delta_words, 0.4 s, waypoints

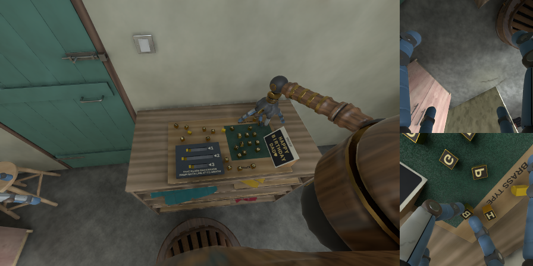R 380 799 644, 1 100 0, 4 0 100, 19, tips 0 -18 179, 131 0 170, 0 20 179, -131 0 170. L -625 547 91, 0 100 0, 96 0 28, 195, tips 0 110 179, 110 0 179, 0 -110 179, -110 0 179. Base. Head -16 55. Camera 847, 0 82 57, 100 0 0

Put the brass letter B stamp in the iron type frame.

R up 6 ccw 29 open 9t500495500i512500490m500504500r488500490 L right 0 tipaway 0 B500500500 E501500
